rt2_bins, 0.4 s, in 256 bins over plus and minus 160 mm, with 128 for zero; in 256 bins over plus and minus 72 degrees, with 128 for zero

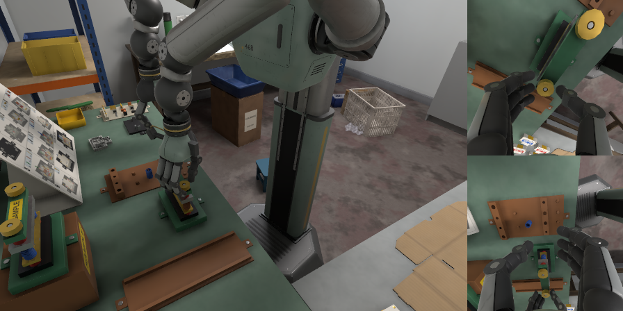R 423 -144 185, 0 -1 -100, -98 22 0, 39, tips 0 -29 145, 23 28 147, 0 28 147, -23 28 147. L 491 86 139, 3 2 -100, -97 -23 -3, 35, tips 0 27 145, 23 -25 147, 0 -25 147, -23 -25 147. Base. Camera 750 564 600, -54 -61 -58, -75 66 0

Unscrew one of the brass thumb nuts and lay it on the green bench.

0 128 128 128 128 128 128 177 128 128 128 128 128 128 128 128 128 128 128 128 128 128 127 128 128 128 239 128 110 120 128 138 124 128 138 124 128 138 124 128 128 128
